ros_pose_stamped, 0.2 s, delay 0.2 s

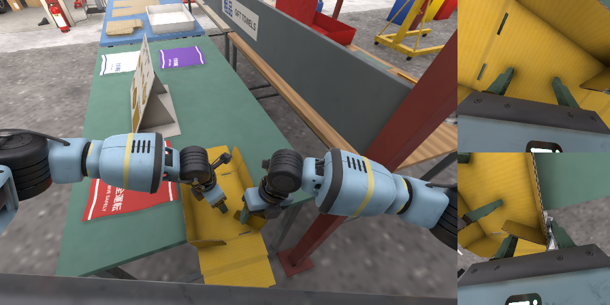R 394 -59 845, -6 20 -98, 30 -93 -21, 66. L 463 57 817, 14 -20 -97, -81 -58 0, 80. Base. Camera 141 4 1395, 67 3 -75, 5 -100 0
right_pose: {position: {x: 0.3937, y: -0.0590, z: 0.8454}, orientation: {x: -0.982, y: -0.155, z: 0.012, w: 0.106}}
right_gripper: {position: 0.0660}
left_pose: {position: {x: 0.4627, y: 0.0572, z: 0.8167}, orientation: {x: 0.883, y: -0.454, z: 0.109, w: 0.056}}
left_gripper: {position: 0.0795}
base: {forward: 0.0000, left: 0.0000, turn_left: 0.000}

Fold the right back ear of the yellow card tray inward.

right_pose: {position: {x: 0.3700, y: -0.0688, z: 0.8648}, orientation: {x: -0.982, y: -0.154, z: 0.014, w: 0.112}}
left_pose: {position: {x: 0.4617, y: 0.0581, z: 0.8047}, orientation: {x: 0.882, y: -0.455, z: 0.108, w: 0.054}}
left_gripper: {position: 0.0797}
base: {forward: 0.0001, left: 0.0001, turn_left: 0.000}
